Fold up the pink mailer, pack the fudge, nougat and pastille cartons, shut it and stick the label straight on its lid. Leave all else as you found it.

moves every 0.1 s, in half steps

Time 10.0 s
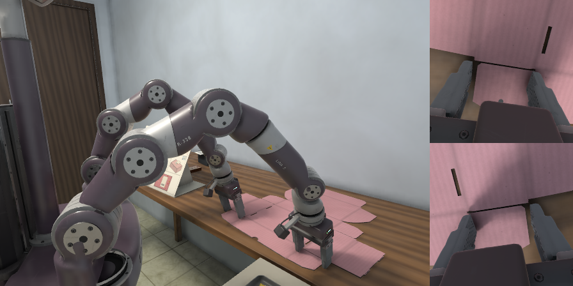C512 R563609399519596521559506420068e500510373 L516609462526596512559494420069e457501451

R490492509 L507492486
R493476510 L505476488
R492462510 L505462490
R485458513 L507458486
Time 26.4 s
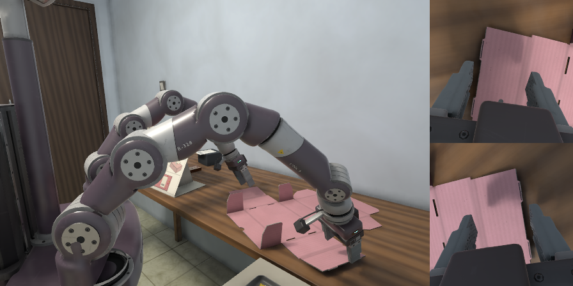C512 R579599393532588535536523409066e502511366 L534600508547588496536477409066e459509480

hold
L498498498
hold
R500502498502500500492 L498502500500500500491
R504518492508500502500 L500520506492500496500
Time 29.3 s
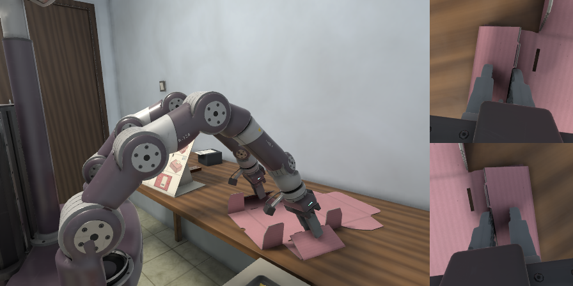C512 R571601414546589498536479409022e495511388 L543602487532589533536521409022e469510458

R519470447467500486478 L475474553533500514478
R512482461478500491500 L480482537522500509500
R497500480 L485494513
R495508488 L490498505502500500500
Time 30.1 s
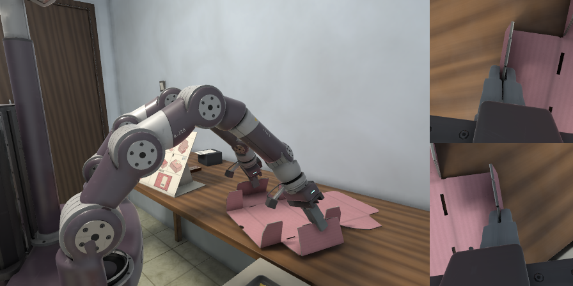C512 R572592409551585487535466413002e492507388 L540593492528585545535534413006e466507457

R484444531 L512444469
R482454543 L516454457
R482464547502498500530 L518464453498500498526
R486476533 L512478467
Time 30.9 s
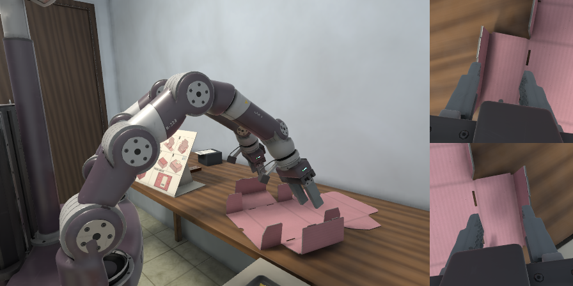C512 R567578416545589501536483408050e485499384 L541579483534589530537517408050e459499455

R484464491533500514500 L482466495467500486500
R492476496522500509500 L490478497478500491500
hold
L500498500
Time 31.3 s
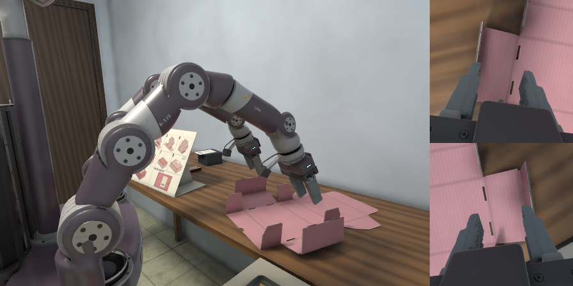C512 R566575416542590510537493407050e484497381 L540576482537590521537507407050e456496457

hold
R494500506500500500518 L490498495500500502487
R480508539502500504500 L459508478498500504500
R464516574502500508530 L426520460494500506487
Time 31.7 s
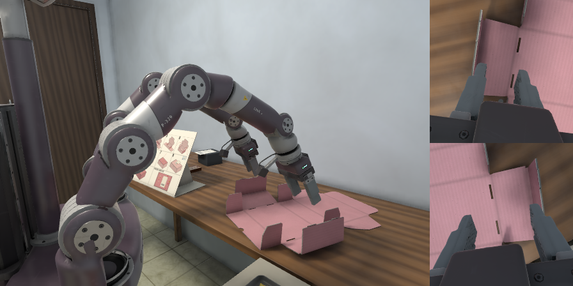C512 R564577421540591510537495407082e484498383 L535577479536591520537506407024e454495456

R455520592503500510500 L408526451492500508500
R455526594503498510510 L404526449490498509487
R463540588503498510500 L407526447490498509500
R474556579504500508500 L409528447491500512490
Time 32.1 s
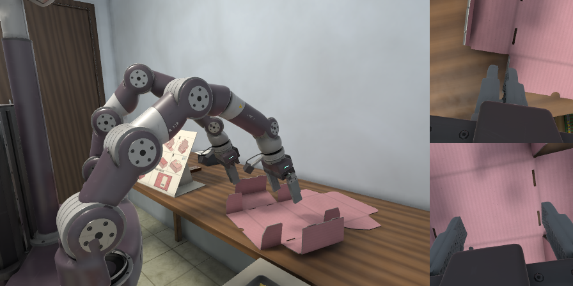C512 R555584440533594512538499407094e485503393 L516583469531594514537502407000e443489453

R487574559 L414540452491500512500
R494586538 L428552458489500513500
R497592518 L459568472491500514500
R500586504 L487576485493500514500
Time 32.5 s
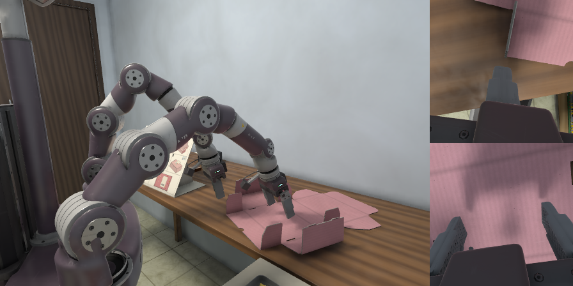C512 R554602448532594512537500407094e489514401 L504596462522597509537500407000e441489451

R500560498 L500552494
R500530498 L498520498
R496516498 L496500498500500500500
R496512498 L496496498
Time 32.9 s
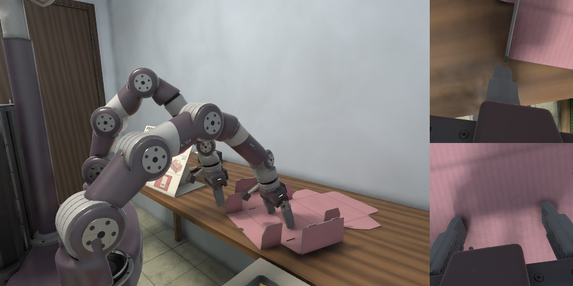C512 R555608448532594513537500407094e491518402 L504600461520598508537500407000e447492452

R498514498
hold
hold
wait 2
L502498500
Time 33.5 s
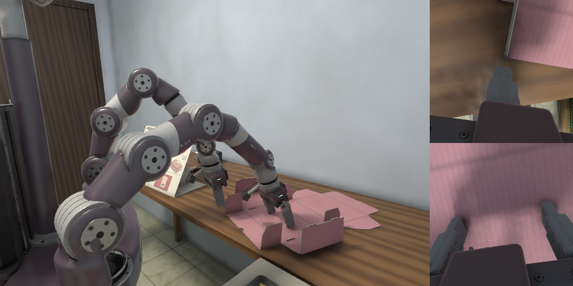C512 R555608448532594513537500407094e491518402 L504600461520598508537500407000e447492452

hold
hold
hold
L516486507
L533474514
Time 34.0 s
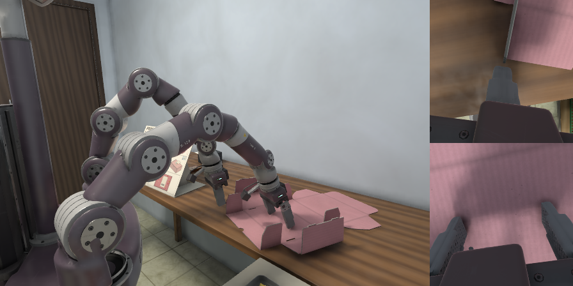C512 R555608448532594513537500407094e491518402 L506599462520598508537500407000e447492452

L541468518
L547468518500498500500
L553474521
R496514496 L555480523
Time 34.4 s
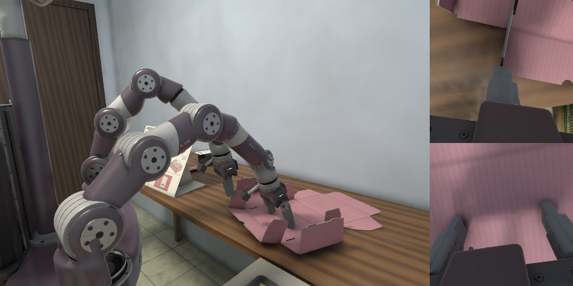C512 R555608448533593513537500407094e491518402 L514592465519598508538500408000e450493453

L557490523
L559498523
L557506523
L555514523
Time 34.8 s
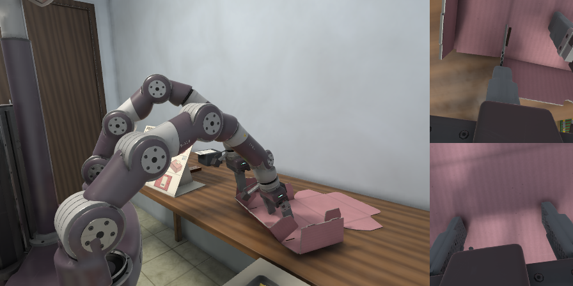C512 R555608448533593513537500407094e491518402 L526590470519598508538500408000e457498456

L547524520
L537530516
L520526509
L508518504500500498500
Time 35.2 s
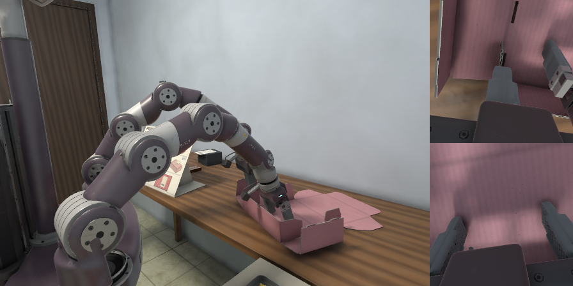C512 R555608448533594513537500407094e491518402 L534592473520598508538500407000e463503458

L518484505505500488500
L541454512509500476500
L573452526514500471500
L592478535514500471500
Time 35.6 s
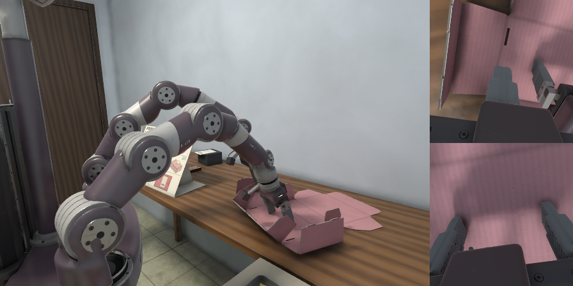C512 R555608448533594513537500407094e491518402 L543585476533593513538500407000e462502457

L602496539512500471500
L602500541512500471500
L600500541512500471500
L600506541511500473500
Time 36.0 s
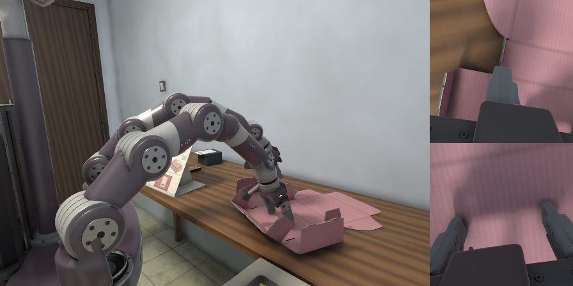C512 R555608448533594513537500407094e491518402 L565585485551584520538500407000e471513460

L588528541509500478500
L572550538507500486500
L555562529504500492500
L537558520
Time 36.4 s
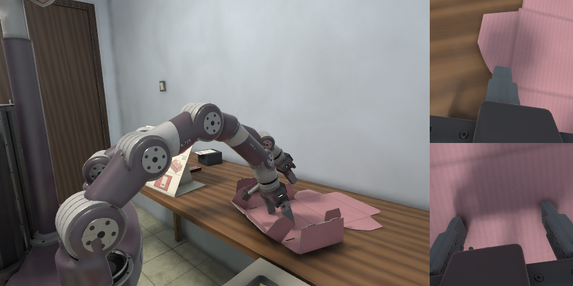C512 R555608448533594513537500407094e491518402 L581594493559577524538500407000e481532464

L520538509
L506516502500500498500
hold
hold
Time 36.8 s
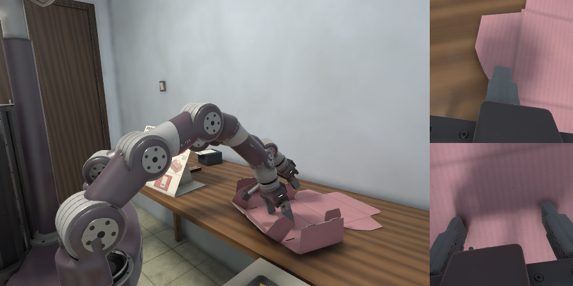C512 R555608448533594513537500407094e491518402 L583599494559577524538500407000e483538465

L504502494500504500500
L507502490500506500500
L499496490
L485486489500502500500
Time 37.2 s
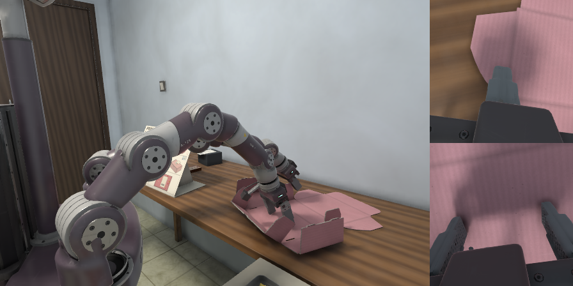C512 R555608448533594513537500407094e491518402 L584599493560577523535500406000e483539464

L475478489498502506500
L469476488493500516500
L459474484491500522500
L451474479491500524500
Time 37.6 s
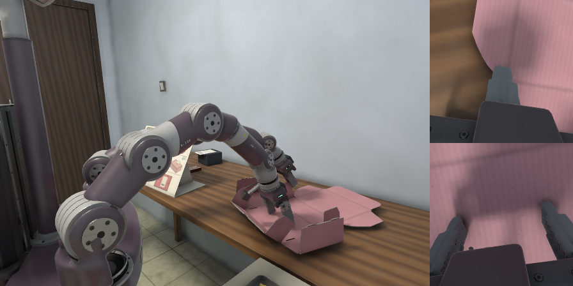C512 R555608448533594513537500407094e491518402 L578594490553582519535500406000e481531464

L443478477493500524500
L439488475493500522500
L437498475495500514500
L437508477498500508500
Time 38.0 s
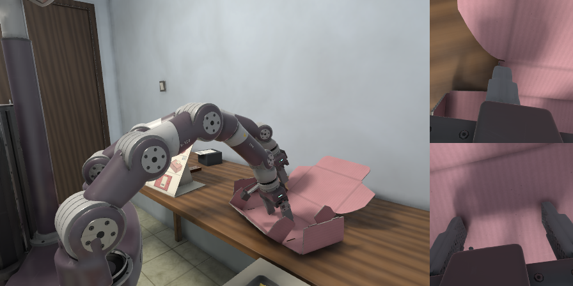C512 R554608448532594513538500407094e491518402 L567589486543589516535500406000e476521462

L439518477
L445526479
L467530488
R500506498498500502479 L490534497
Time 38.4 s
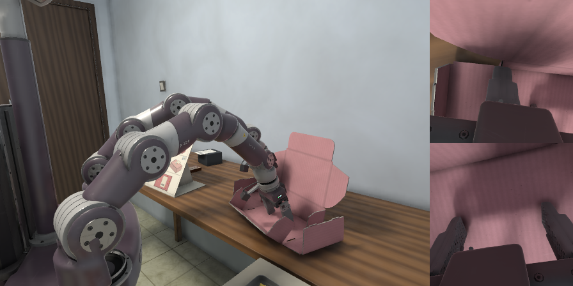C512 R554608448532594513538500407094e491518402 L557591482543589516535500406000e470512460

R500474494498504502500 L502532502
R505436486500506500484
R503412474502504498500
R500414460500502496486
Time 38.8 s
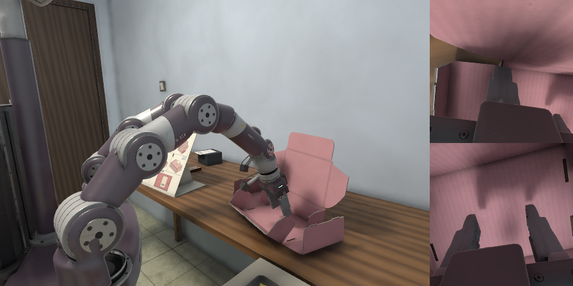C512 R554597445533594513535500406058e489511399 L557590482543589516535500406000e470512460

R499422446500502496500
R503434438502500496500
R512458425502500492500
R518486415503500488495
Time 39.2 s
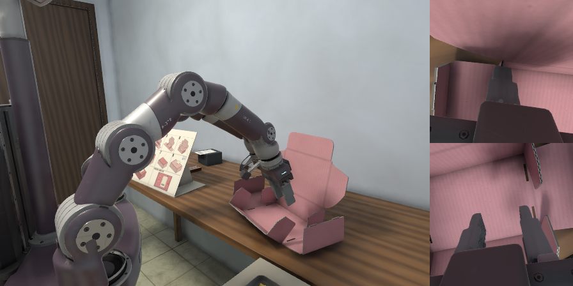C512 R554584431537592514535500406044e483500388 L557591482543589516535500406000e470512460

R512516423505500488500
R499538440505500488500
R484554461503500490500
R471564478501502490497
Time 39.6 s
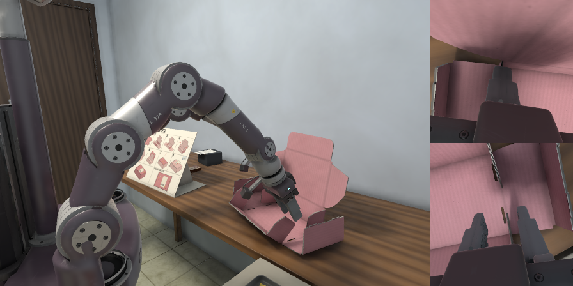C512 R554590418545587517535500406039e481497382 L557591482542589516535500406000e470512460

R467570486502502492500
R464568490502500494500
R478544495502500496500
R492518500
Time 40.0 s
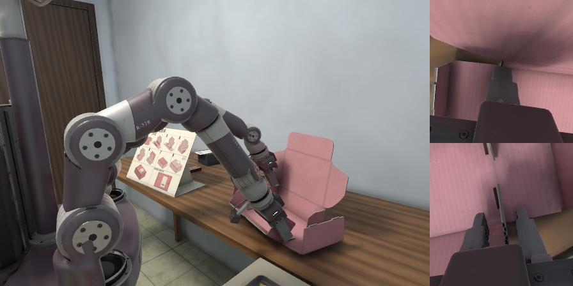C512 R548603415550584519535500406036e478505381 L557591482542589516535500406000e470512460

hold
hold
hold
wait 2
R506504502
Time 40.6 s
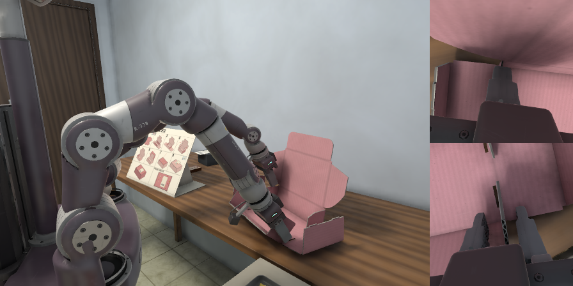C512 R548603415550585519535500406036e478505381 L557591482542589516535500406000e470512460

hold
hold
hold
R502502502 L496532500498496502500
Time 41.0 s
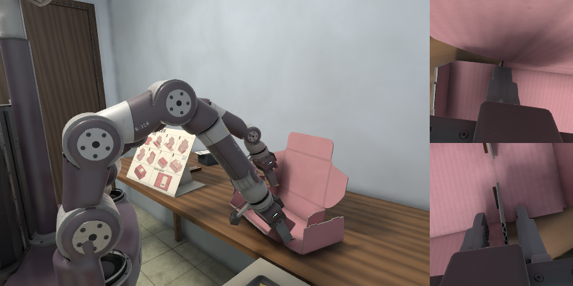C512 R548603415550585519535500406036e478505381 L556591482542589516535500406000e470512460

L492532500498494502500
L488530499500494504500
L490528501500494502500
L496526504500496502500
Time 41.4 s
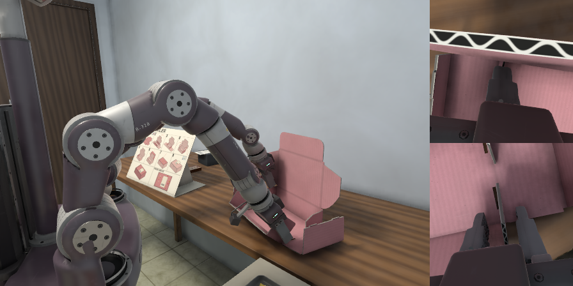C512 R548604415550585519535500406036e478505381 L554592481541590517539499408000e469511459

L500524504
hold
hold
R520514505500494500500
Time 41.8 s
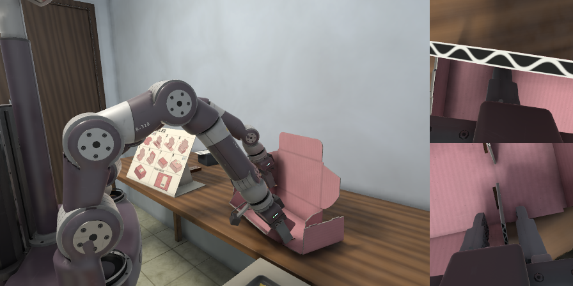C512 R548604416550585519535500406036e478505381 L554592481541590517539500408000e469511459

R538526508500488500500
R543520512498492502500 L502522504
R541502516
R541496518500500502500
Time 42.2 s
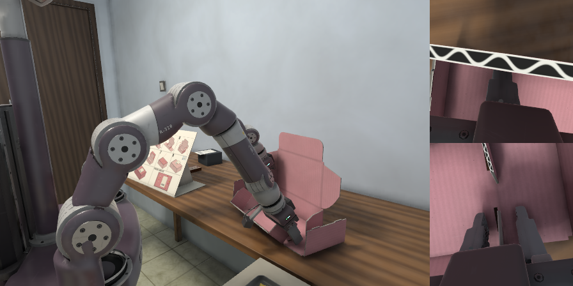C512 R557606418548585520539500408036e488506384 L554592481541590517539500408000e469511459

R541498518
R543500518
R543502518500500496500
R545504518502500492500
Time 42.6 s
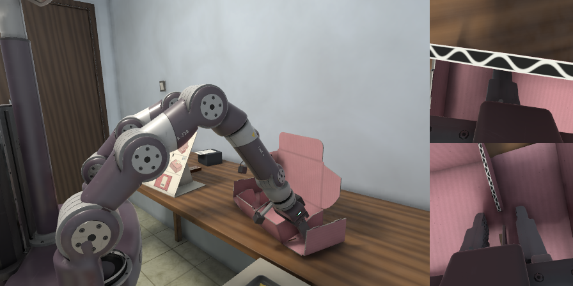C512 R566606422549584521539500408036e495509388 L554592481541590517539500408000e469511459

R545506518505500490500
R543508516507500486500
R537508514507500484500e504536498 Le506508502
R524508507505500488500
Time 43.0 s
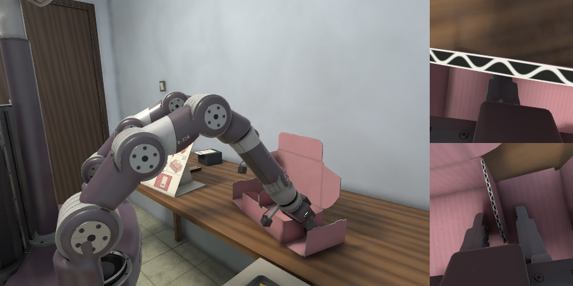C512 R572606425556580524540500408036e496513388 L554592481541590517539499408000e469511459

R514508505502500494464
hold
hold
hold
hold
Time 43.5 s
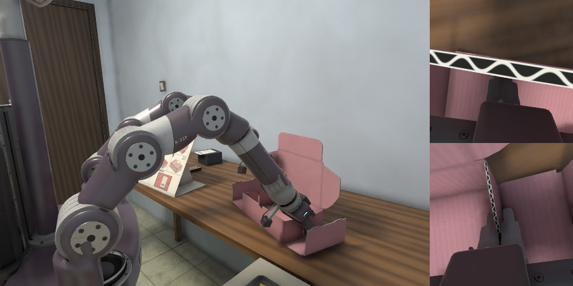C512 R572606425556579524540500408006e495513388 L554592481541590517539499408000e469511459

hold
L490482503500500504522
L478448507498500504540
R510512499 L469438512494500500540
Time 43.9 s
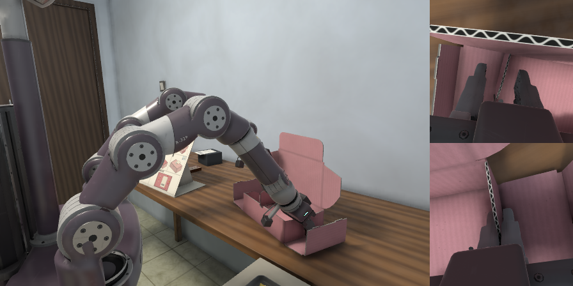C512 R572606425556579524540500408006e495513388 L551585482540590516539499408046e467507459

L461458516490500495540
L457476524486500495534
L457488528484500495515
L464504536478500491500
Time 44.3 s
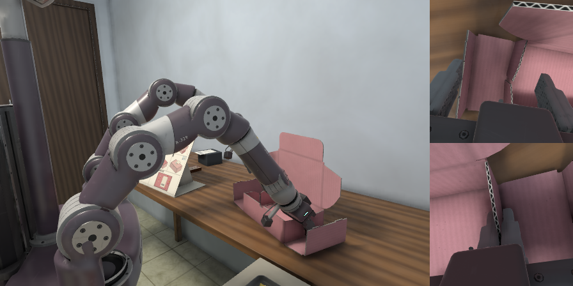C512 R572606425556579524540500408006e495513388 L541581489545589504539485409091e457499465

L472520541471500488503
L482536533467500486500
L493548520467500486500
L500556506467500486500
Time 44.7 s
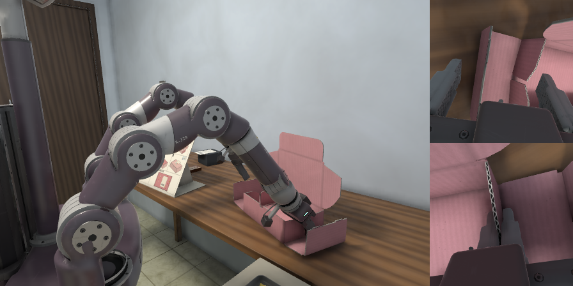C512 R572606425556579524540500408006e495513388 L538589494552584485537463415094e456503473

L502558496467500484490
L504558492467498484500
L505552490469498484500
L502532492480500491500
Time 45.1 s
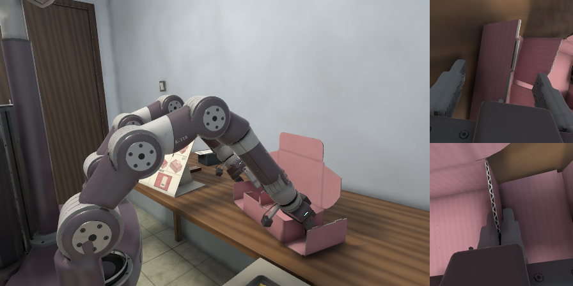C512 R572606425556579524540500408006e495513388 L539601493560573467532441426084e460513482

L502510496
hold
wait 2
L500500498
L500502496
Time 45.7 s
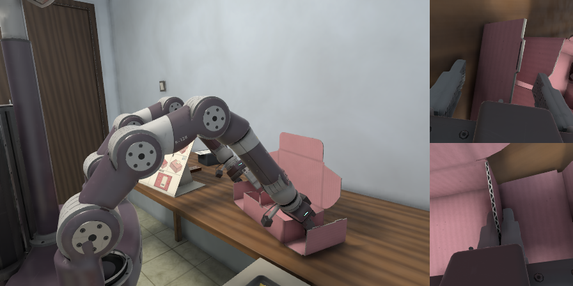C512 R572606425557579524540500408006e495513388 L539602492560572467532440427084e460515483

hold
hold
L509506484498500500490
L517506473496498498495
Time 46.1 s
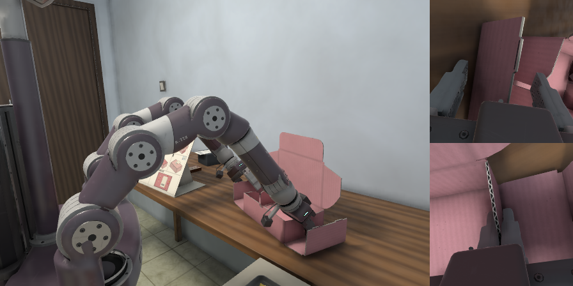C512 R572606425556579524540500408006e495513388 L540602491561572466532439427074e461515482

L520492467498498498500
L518472471500498496509
L516458469
L514452467498500496504
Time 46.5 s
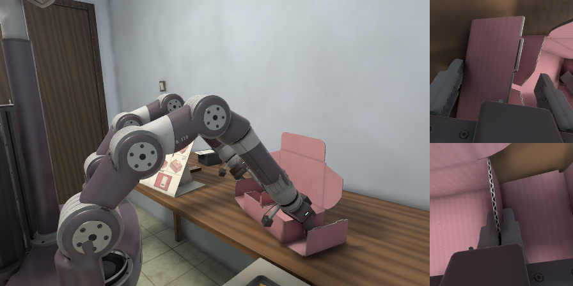C512 R572606425556579525539500408007e495513387 L542596486562571468532440427094e460512478

L516454461496500496500
L518460457494500496500
L518464459490498493500
L520466459488498493500e501486486
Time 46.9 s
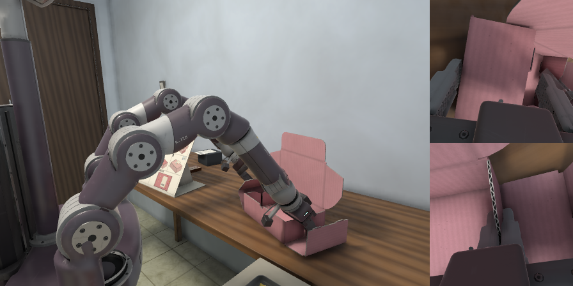C512 R572606425557579524539500408006e495513387 L546588478565568466531436430094e459508474

L520472455486500493500e505492486
L518482457486500493500e505498490
L509502480490500494500e504508500
L498518506498500498470e504510508
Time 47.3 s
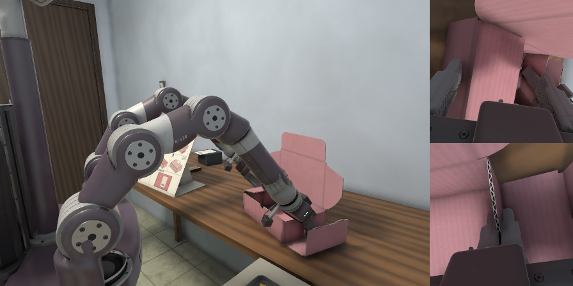C512 R572606425557579524539500408006e495513388 L548586472568563462528430435093e460507471

L493526516512500505500e502504502
L495522510524500509467e503494488
L500518500531500514500e505488474
L502516494533500516500e508486468
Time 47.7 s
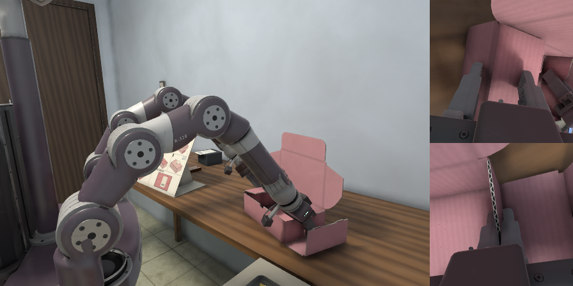C512 R572606425557579524539500408006e495513387 L547591474563573474533444424046e461506470

L504518494535500516500
L504522494535500516500
L506522496535500516500
L506522498535500516500
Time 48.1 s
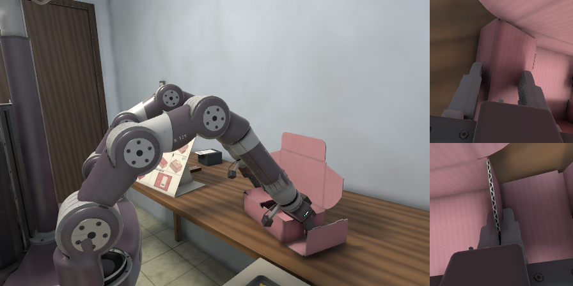C512 R573606425557579524539500408006e495513388 L548595473554584494538469413046e463504463

L508526498537498514500
L510528501535498512500
L512530503532498506500
L512530507526498499500
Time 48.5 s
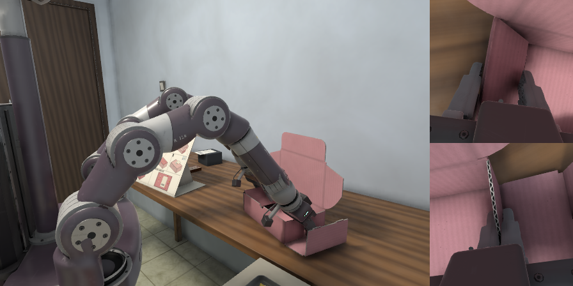C512 R573606425557579524539500408006e495513388 L550600473548586515540494409046e468507457

L507528512520500495500
L501524518514500493482
L499516520504500492500
L499510518496500494483
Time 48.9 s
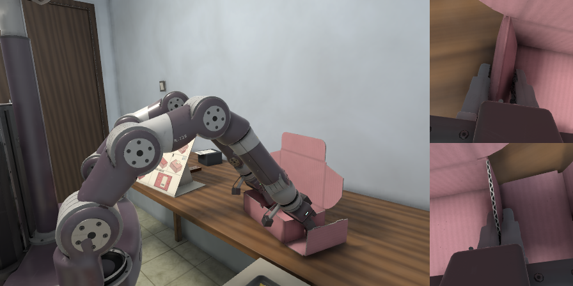C512 R573606425557579524539500408006e495513388 L550604477552583521540498408021e470510456

L499516514
L502520506
L500524506504498502500
L500528506508500504500
